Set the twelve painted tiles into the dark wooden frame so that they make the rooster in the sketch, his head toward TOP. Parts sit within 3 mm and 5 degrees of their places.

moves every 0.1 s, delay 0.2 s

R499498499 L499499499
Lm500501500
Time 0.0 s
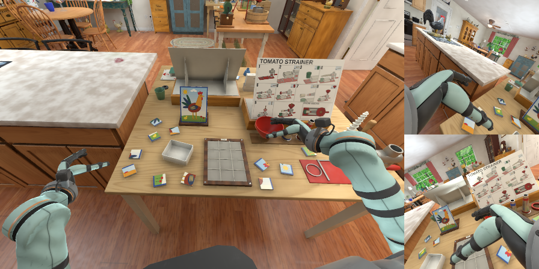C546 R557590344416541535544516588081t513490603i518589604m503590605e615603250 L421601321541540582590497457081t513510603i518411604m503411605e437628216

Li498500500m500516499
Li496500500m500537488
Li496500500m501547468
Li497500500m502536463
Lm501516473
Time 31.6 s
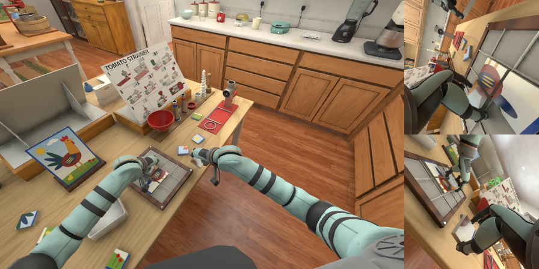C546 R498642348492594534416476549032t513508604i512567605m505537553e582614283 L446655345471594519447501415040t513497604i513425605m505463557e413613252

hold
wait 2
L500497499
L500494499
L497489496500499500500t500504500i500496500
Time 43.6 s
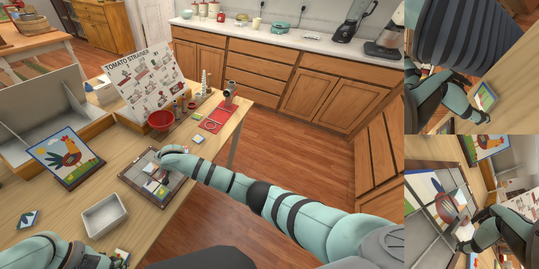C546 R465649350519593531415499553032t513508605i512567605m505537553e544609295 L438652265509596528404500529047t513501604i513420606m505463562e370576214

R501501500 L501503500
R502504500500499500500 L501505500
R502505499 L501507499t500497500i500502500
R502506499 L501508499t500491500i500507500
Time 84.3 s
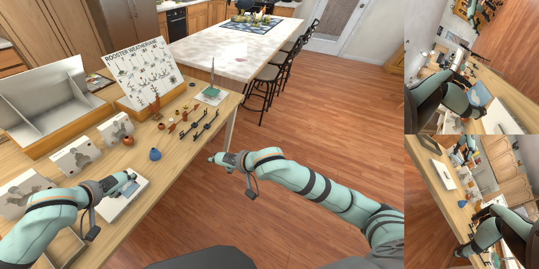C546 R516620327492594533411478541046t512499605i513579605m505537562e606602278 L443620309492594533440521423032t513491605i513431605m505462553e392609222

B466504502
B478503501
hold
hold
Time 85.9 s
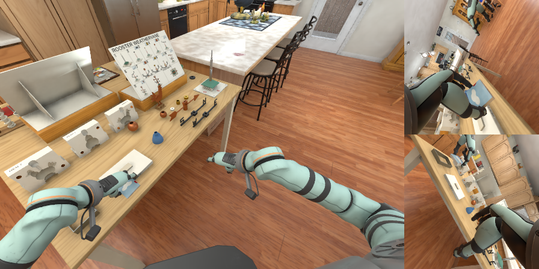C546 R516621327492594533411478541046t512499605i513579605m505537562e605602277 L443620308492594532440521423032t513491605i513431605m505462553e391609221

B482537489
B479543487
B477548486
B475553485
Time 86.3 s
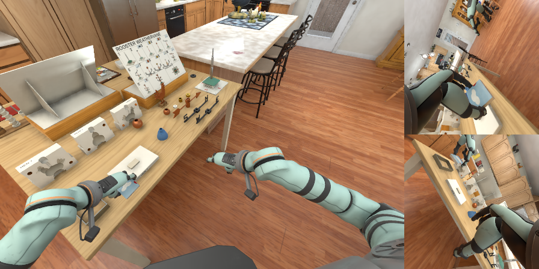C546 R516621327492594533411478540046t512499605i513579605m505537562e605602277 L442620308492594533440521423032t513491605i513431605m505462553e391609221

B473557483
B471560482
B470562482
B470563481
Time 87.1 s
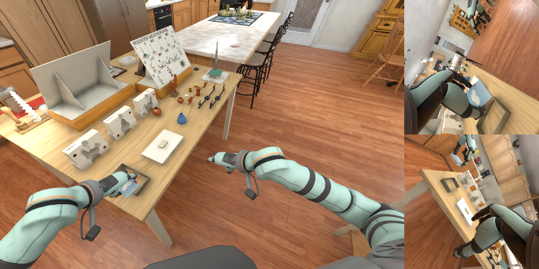C546 R516621328492594533411478541046t512499605i513579605m505537562e606602278 L443620309492594533440521423032t513491605i513431605m505462553e392609222

B475553485
B477548486
B479542487
B482535489
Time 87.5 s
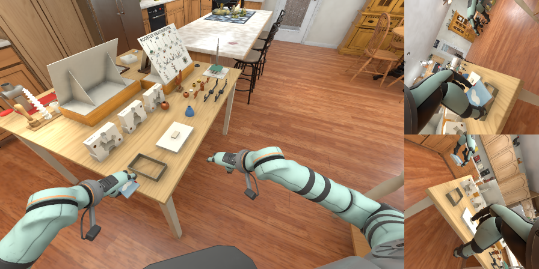C546 R516621328492594533411478541046t512499605i513579605m505537562e607602278 L443620309492594533440522423032t513491605i513431605m505462553e393610222

B486529491
B490522494
B493514496
hold
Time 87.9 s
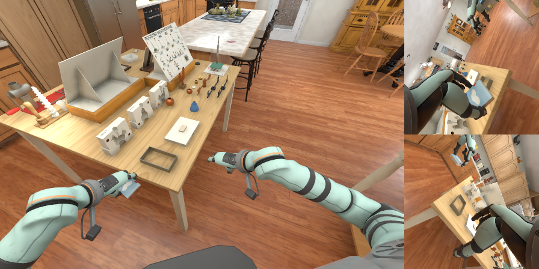C546 R517620328493594533411478541046t512499605i513579605m505537562e607602279 L443620309492594533440522423032t513491605i513431605m505462553e393610223

hold
hold
hold
R499498498
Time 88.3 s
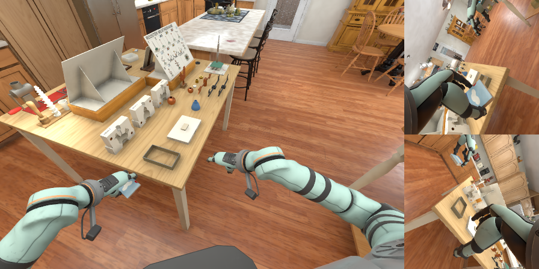C546 R517621328492594533411479541046t512499605i513579605m505537562e607602278 L444620309492594533440522423032t513491605i513431605m505462553e393610222

hold
hold
hold
hold
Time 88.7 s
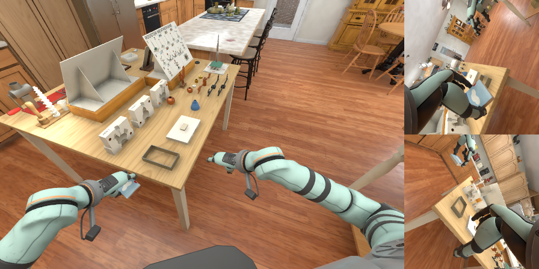C546 R516621327492594533411478541046t512499605i513579605m505537562e606602278 L443620309492594533440521423032t513491605i513431605m505462553e392609222

hold
B500502499
B501505498
B502509497
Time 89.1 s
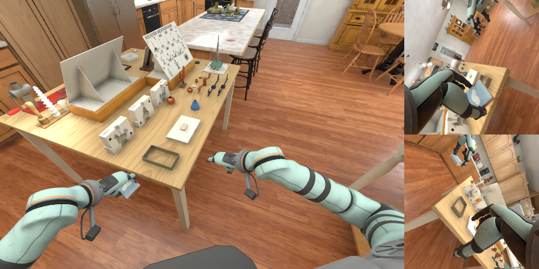C546 R516621327492594533411478541046t512499605i513579605m505537562e606602278 L443620309492594533440521423032t513491605i513431605m505462553e392609222

B502513496
B502517494
B503522493
B504526492
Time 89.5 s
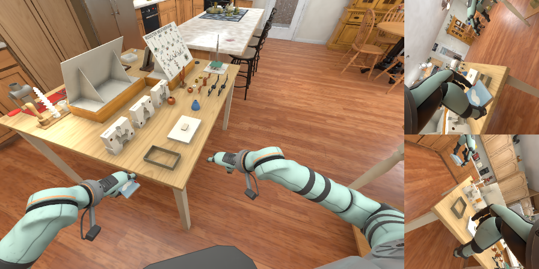C546 R516621327492594533411478541046t512499605i513579605m505537562e606602278 L443620309492594532440521423032t513491605i513431605m505462553e392609222

B505529490
Lt502488499 B506533489
B506537488
B506540486
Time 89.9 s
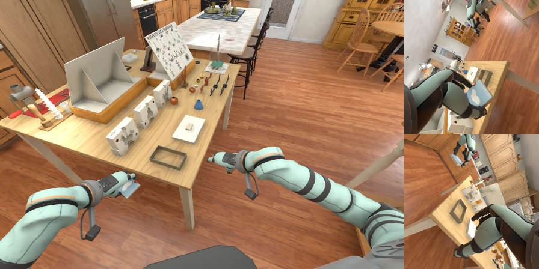C546 R516621327492594533411478541046t512499605i513579605m505537562e606602278 L443620309492594533440521423032t513491605i513431605m505462553e392609222

B507543485
B508547484
B508551483
B509553482
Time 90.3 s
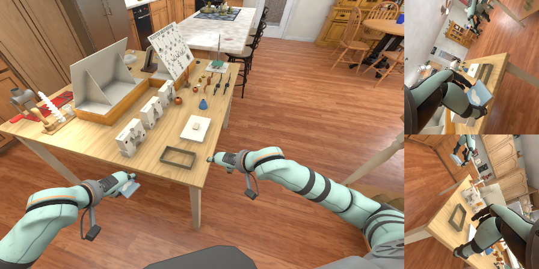C546 R516621327492594533411478541046t512499605i513579605m505537562e606602278 L443620309492594533440521423032t514491605i513431605m505462553e392609222

B510556481
B510559480
B510561479
B511563479
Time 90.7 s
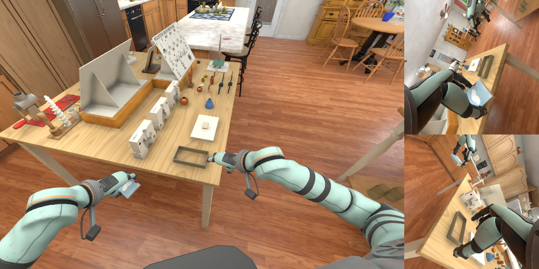C546 R516621327492594533411478541046t512499605i513579605m505537562e606602278 L443620309492594533440521423032t514491605i513431605m505462553e392609222

B511565478
B511567477
Lt500488499 B512569477
B513570476
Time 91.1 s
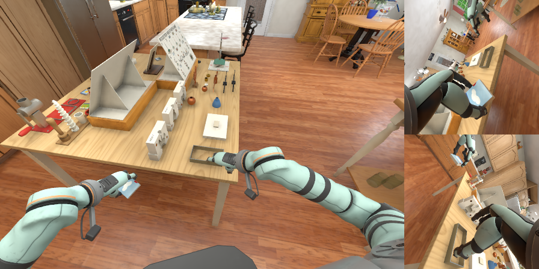C546 R516621327492594533411478541046t512499605i513579605m505537562e606602278 L443620309492594533440521423032t514491605i513431605m505462553e392609222

B513571476
B512573475
B512573475
B513573475
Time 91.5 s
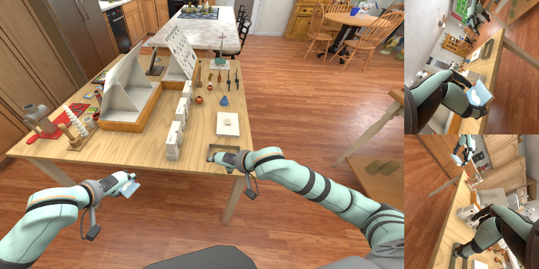C546 R516621327492594533411478541046t512499605i513579605m505537562e606602278 L443620309492594533440521423032t514491605i513431605m505462553e392609222

B513574475
B513574475
B513573475
B513573475
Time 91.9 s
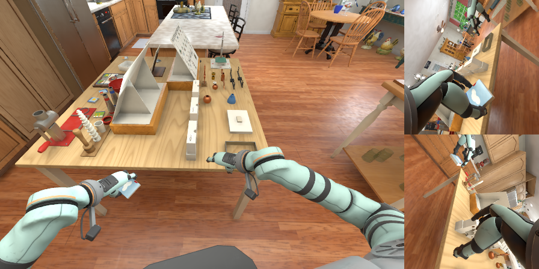C546 R516621327492594533411478541046t512499605i513579605m505537562e606602278 L443620309492594533440521423032t514491605i513431605m505462553e392609222

Lt499488499 B512572476
B512572476
B512571476
B512569477
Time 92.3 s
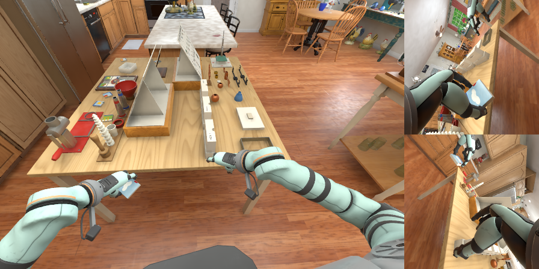C546 R516621327492594533411478541046t512499605i513579605m505537562e606602278 L443620309492594533440521423032t513491605i513431605m505462553e392609222

B512567477
B512565478
B511563479
B510561479
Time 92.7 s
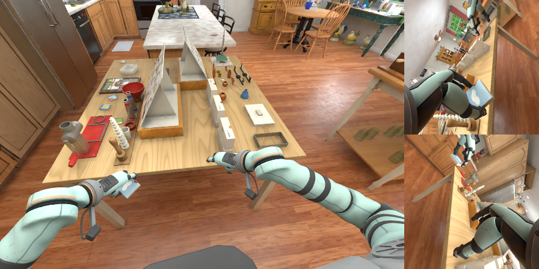C546 R516621327492594533411478541046t512499605i513579605m505537562e607602278 L443620309492594533440521423032t512491605i513431605m505462553e393610222

B510559480
B510557481
B509554482
B508551483
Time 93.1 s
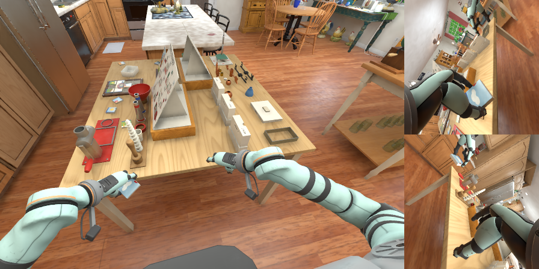C546 R516621327492594533411478541046t512499605i513579605m505537562e606602278 L443620309492594533440521423032t512491605i513431605m505462553e392609222

B508547484
B508544485
B507541486
B506537487
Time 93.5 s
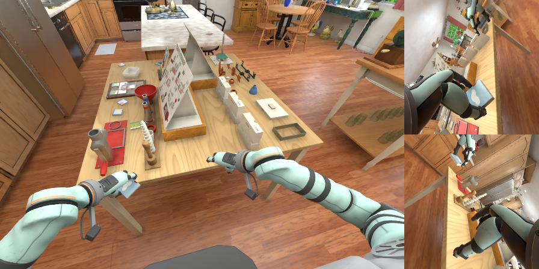C546 R516621327493594533411479541046t512499605i513579605m505537562e607602278 L443620309492594533440522423032t512491605i513431605m505462553e393609222

B505533488
B505530490
B504526491
B503522492
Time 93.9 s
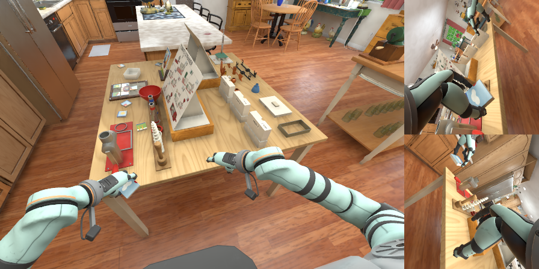C546 R516621327492594533411479541046t512499605i513579605m505537562e607602278 L443620309492594533440521423032t512491605i513431605m505462553e393609222

B503518494
B502514496
B501510497
B501506498
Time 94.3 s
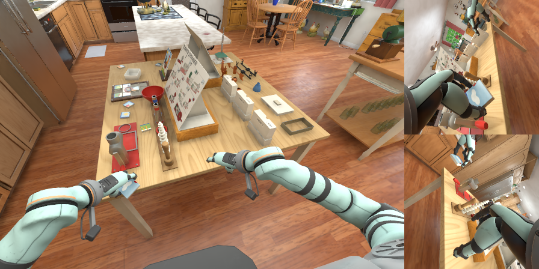C546 R516621327493594533411479541046t512499605i513579605m505537562e607602278 L443620309492594533440521423032t512491605i513431605m505462553e393609222

hold
Lt502488499
hold
hold
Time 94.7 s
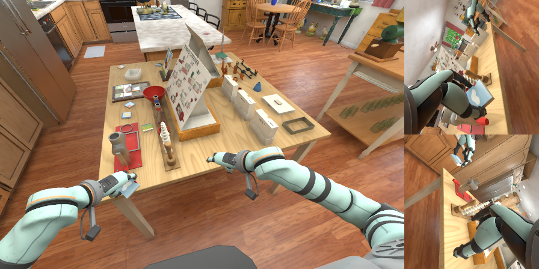C546 R516621327492594533411479541046t512499605i513579605m505537562e607602278 L443620309492594533440521423032t512491605i513431605m505462553e393609222

hold
hold
B500502499
B500507497
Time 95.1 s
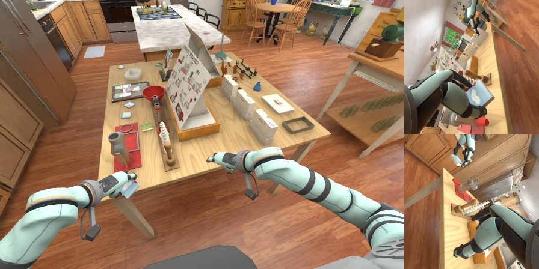C546 R516621327492594533411478541046t512499605i513579605m505537562e606602278 L443620309492594533440521423032t513491605i513431605m505462553e392609222

B499514493
B498520490
B498527488
B499533485
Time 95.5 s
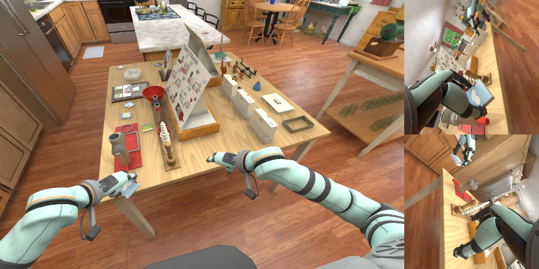C546 R516621327492594533411478541046t512499605i513579605m505537562e605602277 L442620308491594532440521423032t513491605i513431605m505462553e391609221

B498539481
B498544479
Lt500488499 B498549477
B498554475
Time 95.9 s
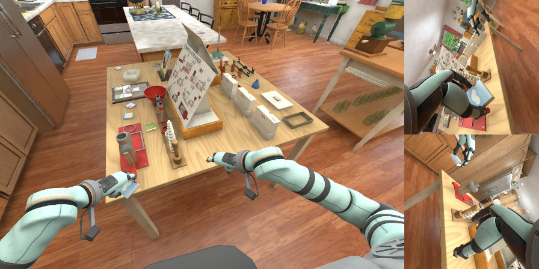C546 R516621327492594533411478541046t512499605i513579605m505537562e605602278 L443620309492594533440521423032t513491605i513431605m505462553e392609221

B497558472
B497562470
B497565469
B497568468
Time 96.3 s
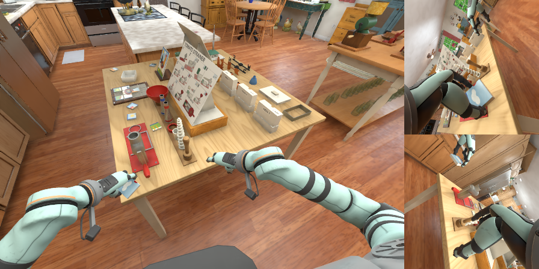C546 R516621327492594533411478541046t512499605i513579605m505537562e605602278 L443620308492594533440521423032t513491605i513431605m505462553e391609221

B498570468
B498571467
B497572466
B497572466
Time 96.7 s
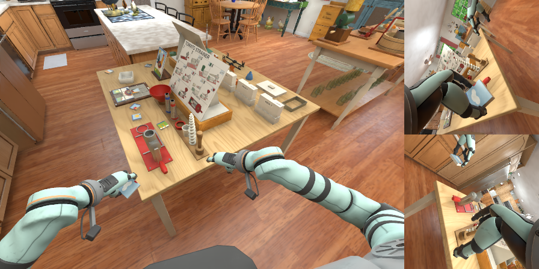C546 R516621327492594533411478541046t512499605i513579605m505537562e606602278 L443620309492594533440521423032t513491605i513431605m505462553e392610222

B498572466
B498571466
B497569467
B497566469
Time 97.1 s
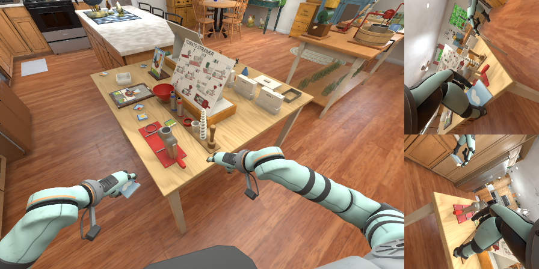C546 R516621328492594533411478541046t512499605i513579605m505537562e606602278 L443620309492594533440521423032t513491605i513431605m505462553e392610222

B498564470
B498561471
B497557473
B497552475
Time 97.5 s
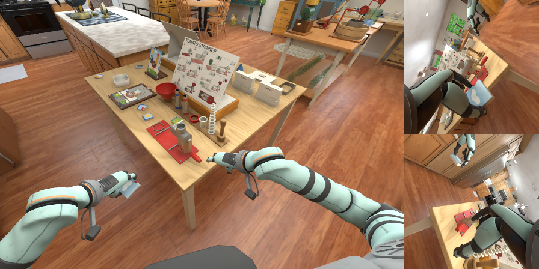C546 R516621328492594533411478541046t512499605i513579605m505537562e607602278 L443620309492594533440521423032t513491605i513431605m505462553e393610222

B498547477
B498542480
Lt499488498 B498537483
B498531486
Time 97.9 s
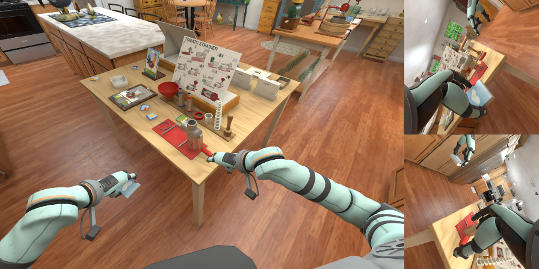C546 R517621328493594533411479541046t512499605i513579605m505537562e607602278 L443621309492594533440522423032t513491605i513431605m505462553e393609222

B499525488
B499519491
B499512494
hold
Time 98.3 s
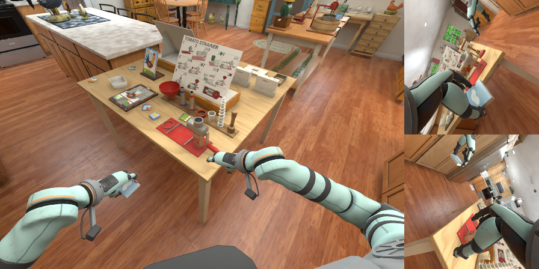C546 R517621327493594533411479541046t512499605i513579605m505537562e607602278 L443620309492594533440522423031t512490604i513431605m505462553e393609222

hold
hold
hold
hold
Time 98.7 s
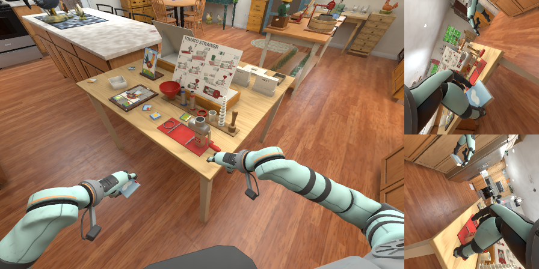C546 R517621327492594533411479541046t512499605i513579605m505537562e607602278 L443620309492594533440521423031t512490604i513431605m505462553e393610222

hold
Lt502488499 B501501500
B503504498
B507509495
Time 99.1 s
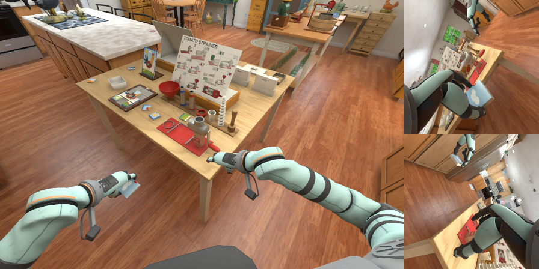C546 R516621327492594533411478541046t512499605i513579605m505537562e606602278 L443620309492594533440521423031t512490604i513431605m505462553e392609222

B511515492
B516520489
B520525486
B524531484
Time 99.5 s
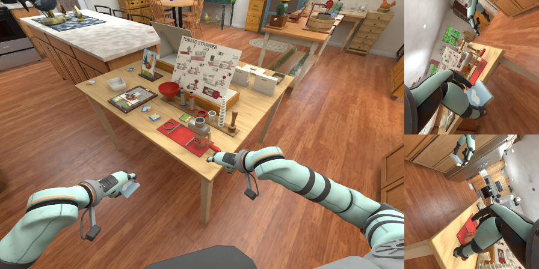C546 R516621328492594533411478541046t512499605i513579605m505537562e605602278 L442620309491594533440521423031t513490604i513431605m505462553e391610222

B527535481
B530539479
B534543477
B537546475
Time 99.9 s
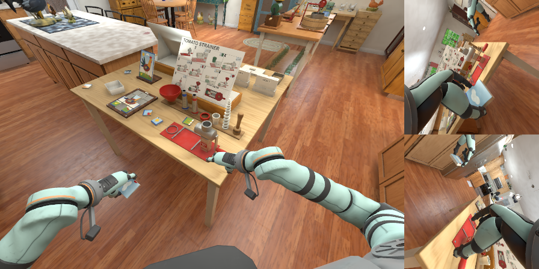C546 R516621327492594533411478541046t512499605i513579605m505537562e606602278 L443620309492594533440521423031t513490604i513431605m505462553e392609222

B539548473
B541551472
B543553471
B544555470
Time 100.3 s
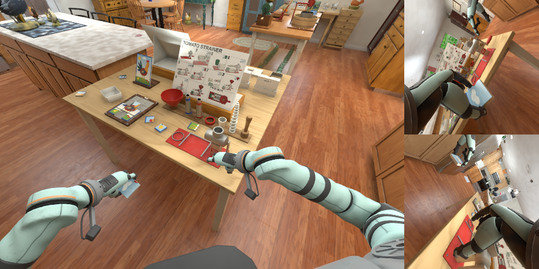C546 R516621327492594533411478541046t512499605i513579605m505537562e606602278 L443620309492594533440521423031t513490604i513431605m505462553e392610222

B544556470
B545556470
B545555470
B544555470
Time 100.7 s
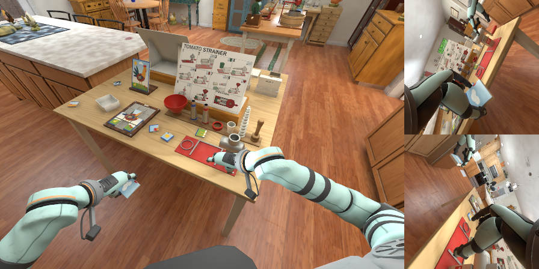C546 R516621327492594533411478541046t512499605i513579605m505537562e606602278 L443620309492594533440521423031t513490604i513431605m505462553e392609222

B543554471
B541552472
B540549473
B538546474
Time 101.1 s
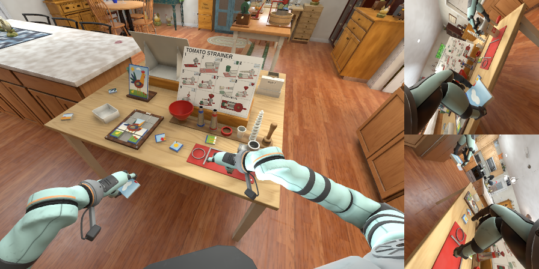C546 R516621327492594533411479541046t512499605i513579605m505537562e607602278 L443621309492594532440521423031t513490604i513431605m505462553e393609222

B535544476
B531540478
B528536481
B525532483
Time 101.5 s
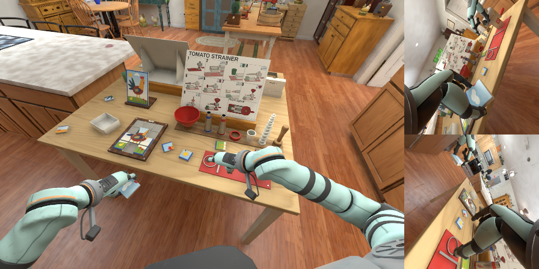C546 R516621327492594533411479541046t512499605i513579605m505537562e607602277 L443621308492594532440521423031t513490604i513431605m505462553e393609221

B521527486
B517521488
B513516491
B508511494
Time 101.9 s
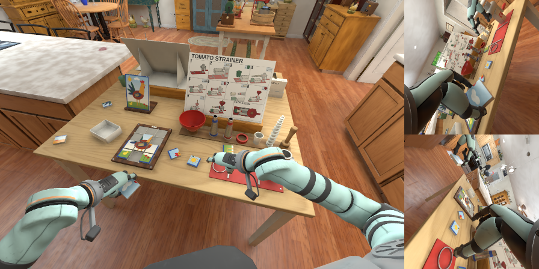C546 R517621327493594533411479541046t512499605i513579605m505537562e607602277 L443621308492594533440521423031t513490604i513431605m505462553e393609221

B504506497
hold
hold
hold
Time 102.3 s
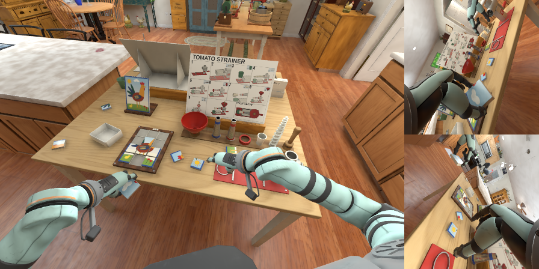C546 R517621327493594533411479541046t512499605i513579605m505537562e607602277 L444620308492594532440521423031t513490604i513431605m505462553e393609221

hold
hold
hold
hold
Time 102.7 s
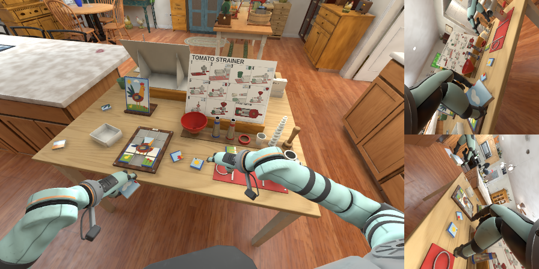C546 R516621327492594533411478541046t512499605i513579605m505537562e606602278 L443620309492594533440521423031t513490604i513431605m505462553e392609222

hold
B501500499
B508503490
B519508476
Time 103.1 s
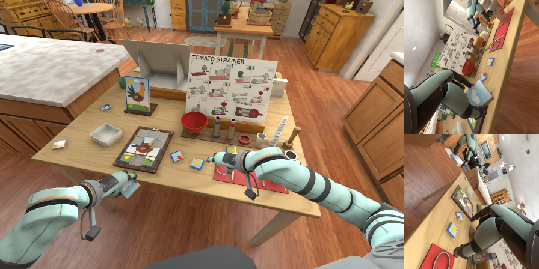C546 R516621327492594533411478541046t512499605i513579605m505537562e606602278 L443620309492594533440521423031t513490604i513431605m505462553e392609222

B531513461
B542517448
B551519438
B555521432
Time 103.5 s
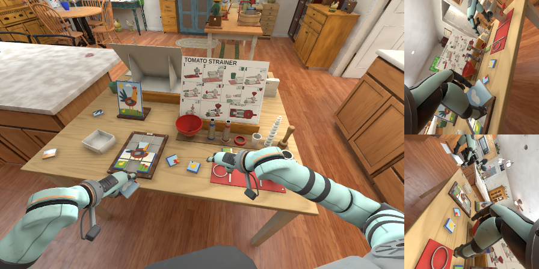C546 R516620328492594534411478540046t512499605i513579605m505537562e604602280 L442620310491594533440522423031t513490604i513431605m505462553e391610224

B556521431
B553520434
B547518441
B539515451
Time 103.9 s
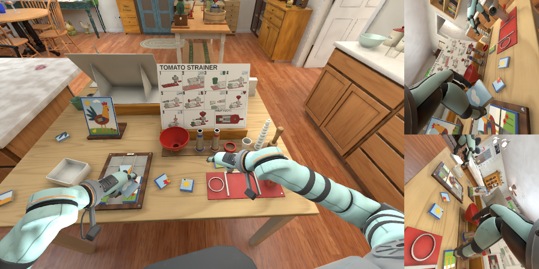C546 R517621327493594533411479541046t512499605i513579605m505537562e607602278 L443621309492594532440521423031t513490604i513431605m505462553e393609221

B528511465
B515506481
hold
hold
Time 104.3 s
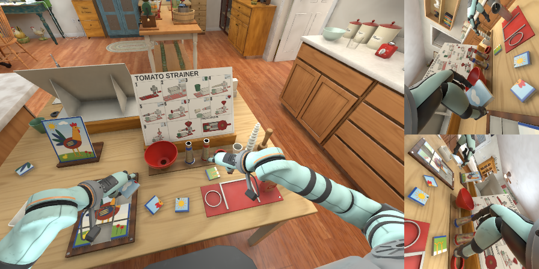C547 R517621326493594533411479541046t512499605i513579605m505537562e608602276 L444621308492594532440521423031t513490604i513431605m505462553e394609220

hold
hold
hold
hold
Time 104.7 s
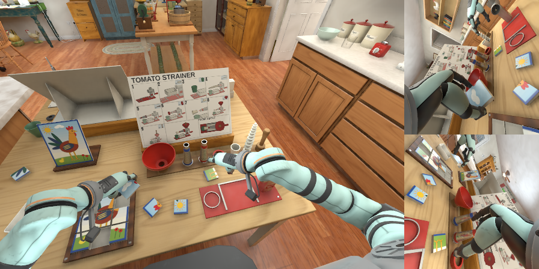C546 R516620327492594534411478540046t512499605i513579605m505537562e606602278 L443620308492594533440521423031t513490604i513431605m505462553e392610222

hold
hold
hold
hold
